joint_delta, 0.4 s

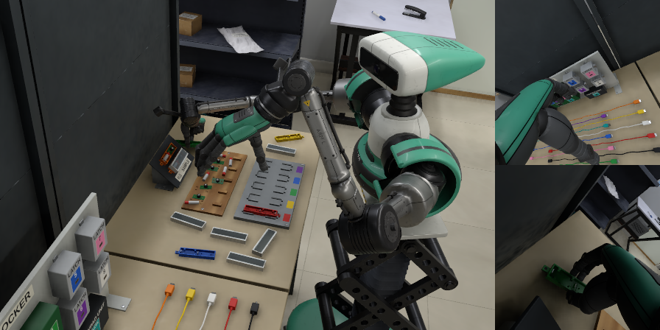R joints 70 35 -61 53 28 -99 106, 607 -427 869, 0 -3 -100, -8 -100 3, 21, tips 15 28 124, 23 65 126, 7 65 126, -10 41 57, -21 41 52. L joints 108 54 -41 83 71 -115 18, 481 365 1332, 0 0 -100, -100 0 0, 96, tips 15 12 123, 21 -106 124, 4 -106 125, -13 -107 122, -28 -104 102. Torso joints 265. Base. Camera 519 1239 1946, -6 -82 -57, -100 4 6

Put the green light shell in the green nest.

R512508507516500479490485t501512497i499494499m500494498r500501499l500501499 B500500500
